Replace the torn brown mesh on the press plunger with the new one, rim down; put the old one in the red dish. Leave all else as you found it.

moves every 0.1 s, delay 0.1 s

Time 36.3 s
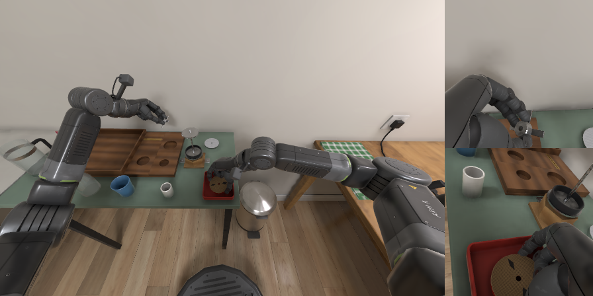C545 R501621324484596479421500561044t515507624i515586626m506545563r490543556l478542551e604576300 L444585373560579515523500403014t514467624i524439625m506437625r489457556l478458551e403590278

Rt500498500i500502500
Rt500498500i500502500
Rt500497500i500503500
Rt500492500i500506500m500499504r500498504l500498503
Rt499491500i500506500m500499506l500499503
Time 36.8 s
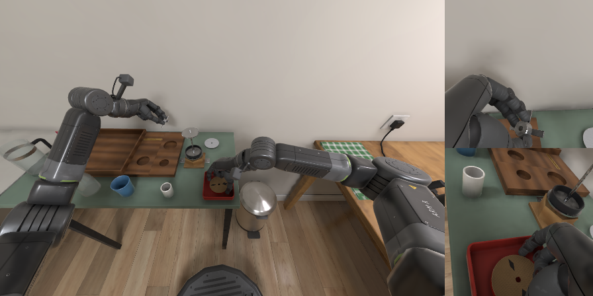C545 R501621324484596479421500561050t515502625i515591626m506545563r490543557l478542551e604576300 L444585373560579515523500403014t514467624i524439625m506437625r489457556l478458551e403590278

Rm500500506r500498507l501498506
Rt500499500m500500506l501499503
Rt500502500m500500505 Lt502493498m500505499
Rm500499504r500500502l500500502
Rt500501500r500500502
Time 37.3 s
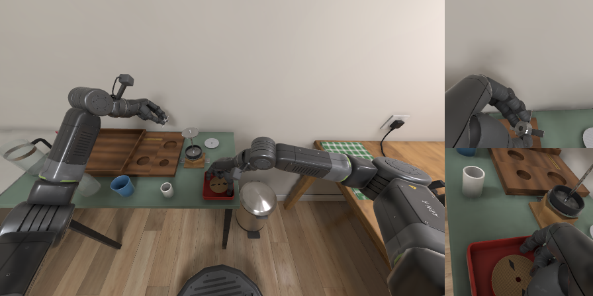C545 R501621324484596479421500561056t515498624i515595626m506544573r490541563l479540556e604576300 L444585373560579515523500403014t515467624i524439625m506437626r489457556l478458551e403590278

Rm500500501r500500502
Rm500500501r500500502l500500502
R500498499
R500493499
R500487499t500498500i500503500l501499501
R501477500499500501500
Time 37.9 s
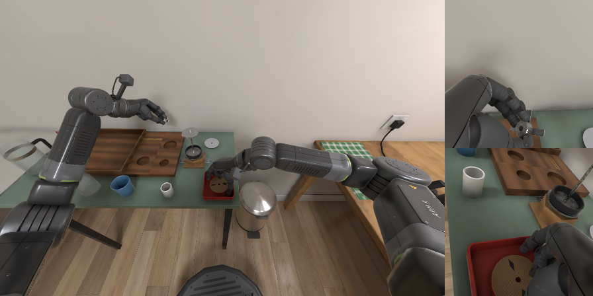C545 R501619324484596479421500561056t515498624i515595626m506543574r490541566l478540559e604575300 L444585373560579515523500403014t515467624i524439625m506438626r489457556l478458551e403590278

R501468501498500502500
R501457502494500505500
R500450504490500508500
R500445508487500510500e501483504
R500445512487500510500e496485506
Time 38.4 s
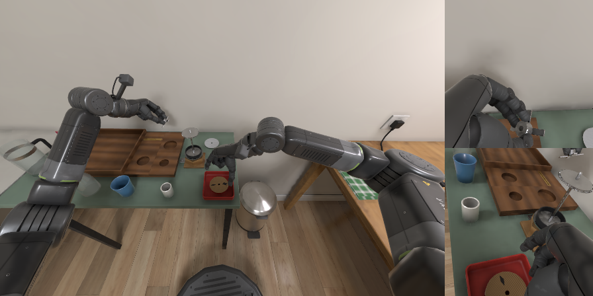C545 R501600325476592470421500562059t515496624i515598626m506543574r490540566l479539560e606568301 L444585373560579515523500403014t515467624i524439625m506438626r489457556l478458551e403590278

R499446519487500510500e492488508
R497449524487500510500e486491511
R495458533492500506500e479490515
R493467542498500502500e471487519 Lt500493498
R492483548505500496500e467485519
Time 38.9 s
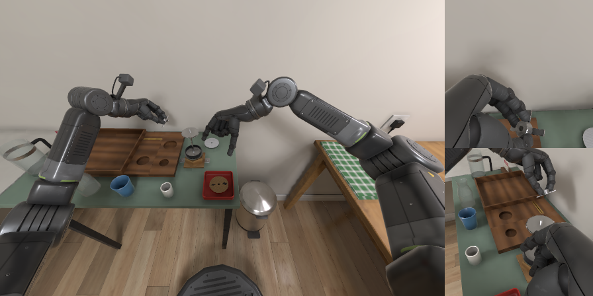C545 R499575337464581453421500562059t515496624i515598626m506543574r490540566l479539560e597562308 L444585373560579515523500403014t515467624i524439625m506438626r489457556l478458551e403590278

R491497552510500493500e464485518
R491512550513500490500
R491523547514501489500
R491533543515501489500
R492538539515501489500
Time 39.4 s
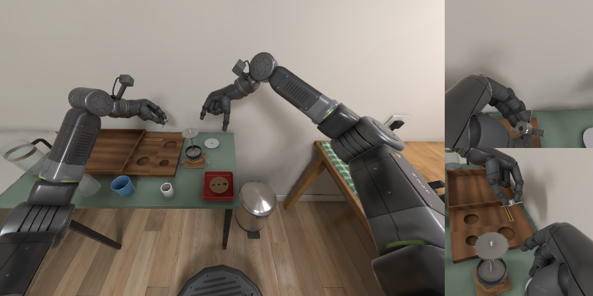C545 R495579363476592468421500562059t515496624i515598626m506543574r490540566l479539560e580558315 L444585373560579515523500403014t515467624i524439625m506437626r489457556l478458551e404590278

R494544533515501489500
R495547528515501489500
R496551521515500489500e486512502
R496549514514500490500
R498539507511500492500
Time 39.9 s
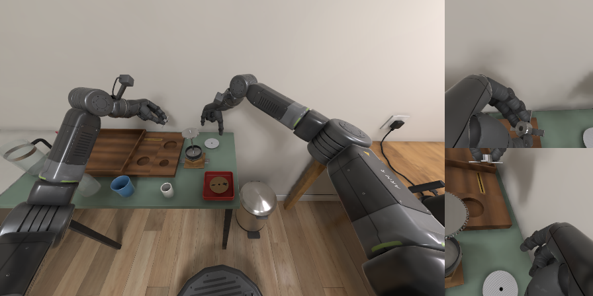C545 R492602379493599491421500562059t515496624i515598626m506543574r490540566l479539560e572563316 L445585373560579515523500403014t515467624i524439625m506437626r489457556l478458551e404590278

R499525503507500495500
R500511501
R501504499502501499500
R501500499
hold
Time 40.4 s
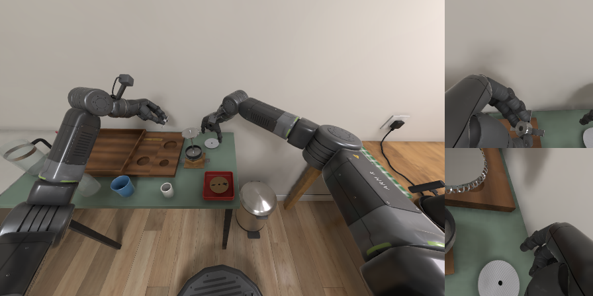C545 R492612381500600500422500562059t515496624i515598626m506543574r490540566l479539560e571565316 L444585373560579515523500403014t515467624i524439625m506437626r489457556l478458551e404590278

hold
R500504499t500504500i500496500
R500509499t500504501i500496501m500500499r500500499l500500499
R501516499500499500500t500501500i500499500m500501500r499500500
R501518499t500501500
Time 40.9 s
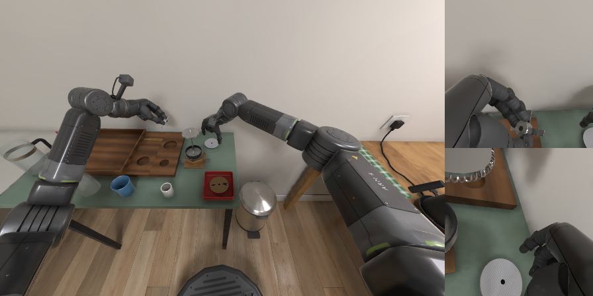C545 R492615381500600500422500562055t515499625i515595626m506543574r490540566l479539559e571567316 L444585373560579515523500403014t515467624i524439625m506437626r489457556l478458551e404590278

R501517499t500505500i500496500m500500499r500500498l500501499
R501511499t500500499i500500499m500499500r501500500l500500501 Lt499493498m500505498
R501506499t500501500i500499500
R500504499t500504500i500496500m500500498r500500499l500500499
Rt500499500i500500499m500500501r500500501l501500500
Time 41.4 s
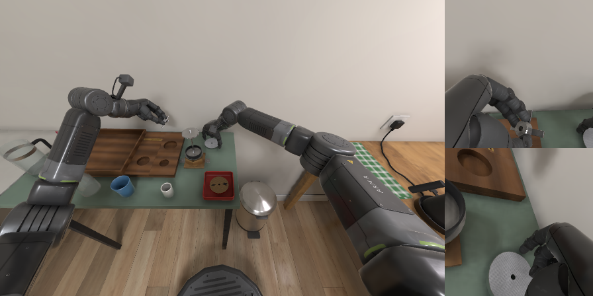C545 R492622381500600500421500562051t515502625i515593626m506543573r491540566l479539560e570570315 L444585373560579515523500403013t514467624i524439625m506437626r489457556l478458551e404590278

Ri500501500
Rr500500501l500500501
Rt500506500i500494500
Rt500511500i500489500
Ri500490500
Rt500503500i500498500m500500499l500500499
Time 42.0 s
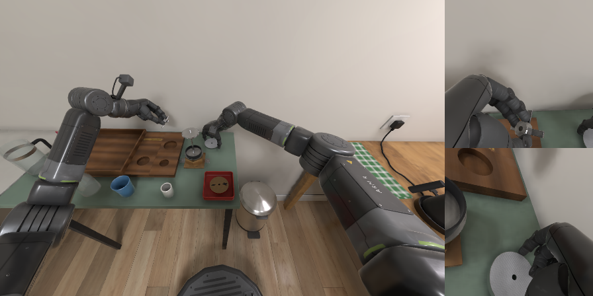C545 R492622381500600500421500562044t515506625i515587625m506543575r490540566l479539560e570571315 L444585373560579515523500403013t513467624i524439625m506437626r489457556l478458551e404590278

Rt500504500i500496500m500500497r500500497l501500497
hold
Rt500506500i500494500m500500497r500500497
Rm500500497r500500497l500500498 Lt501493499
Ri501494500m500500497l500500498
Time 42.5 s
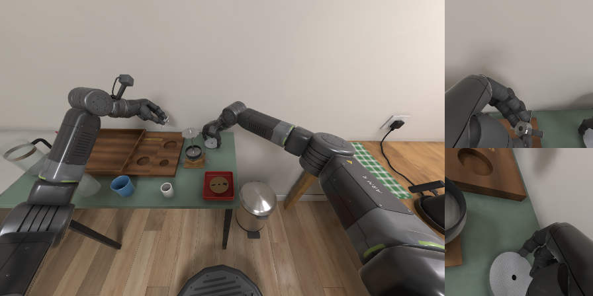C545 R492622381500600500421500562043t515507624i515587625m506543571r491540563l479539557e570571315 L444585373560579515523500403014t513467624i524439625m506438626r489457556l478458551e404590278

Rm500500497r500500497
Rt500506500m500500497r499501498l500501498
hold
R501497499
R501495499t500505500i500495500m500501500 Lt501492498i500502500
R501492499i500496500
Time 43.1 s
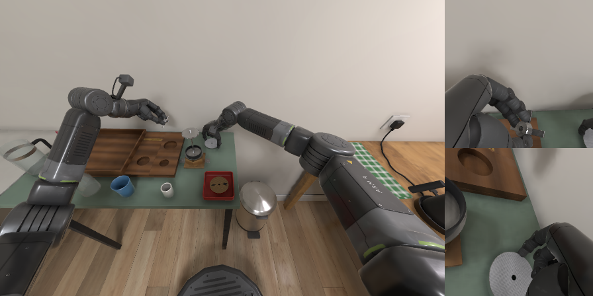C545 R492621381500600500421500562043t515507624i515586625m506543567r490541560l478540554e570570315 L444585373560579515523500403014t514467625i524439625m506438626r489457556l478458551e404590278

R500489498t501505500i500495500
R500481498t501505500i500496500l500500501e501489502
R500472498500499500500t500505500i500496500m500500501e500485503
R500460497500497500500t500499500i499500500m500499507r500499506l501499506e500480503
R498461496t500498500i500501500m500500506r500499504l500499503
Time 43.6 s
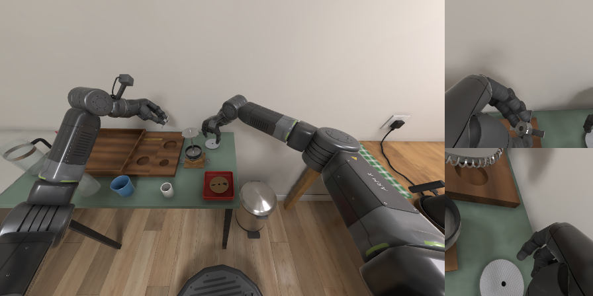C545 R492612381500600500421500561033t515514624i515580625m506544568r490541560l478540555e571564316 L445585373560579514523500403014t514467625i524439625m506438626r489457556l478458551e404590278

R499477497500498500500i500502500m500500505l500500502
Rm500500502r500500502l500500502
R501499499l501500502
hold
hold
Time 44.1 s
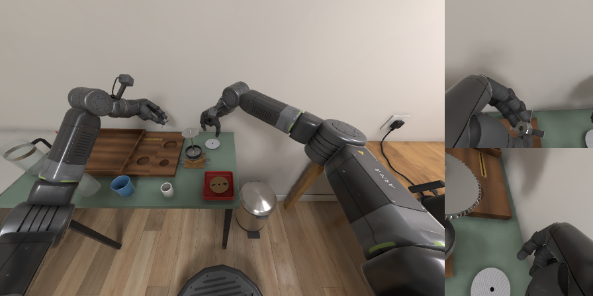C545 R491604380500600500419500559036t515512624i515582625m506543574r490540566l479539560e571561316 L444585373560579514523500403014t514467625i524439625m506438626r489457556l478458551e404590278

R501501499t500496500i500504500
R501505500t500491500i500509500
R502511501t500486500i500514500
R502515501t500488500i500512500
R502515501
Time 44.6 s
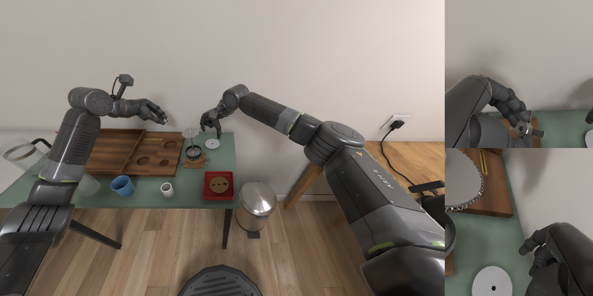C545 R492609381500600500419500559055t515499625i515595625m506543574r490540566l479539560e571564316 L444585373560579515523500403014t514467625i524439625m506438626r489457556l478458551e404590278

R502510500i500502500 Lt502492497i499503499
R502505500
R501501499
hold
hold
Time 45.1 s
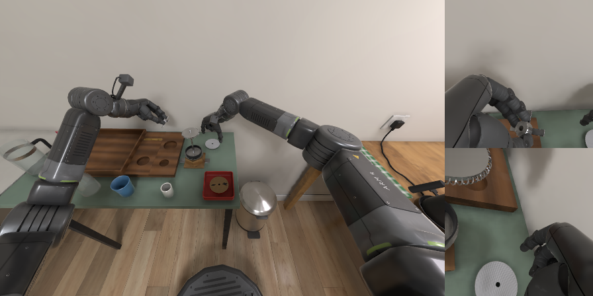C545 R492612381500600500419500559059t515496624i515597625m506543574r490540566l479539560e571565316 L444585373560579515523500403013t515467624i524439625m506438626r489457556l478458551e404590278

hold
R501503498500501500500t500501500i500499500
R502509497500502500500t500505501i500495501m500500499r500500499l500500499
R503516497500503500500t500502500i500498500m500501500r500500501l501500500
R503519497t500502500i500498500m500501500r500500501l501500500
R502516497500501500500t500504500i500496500m500500498r500501498l500500498
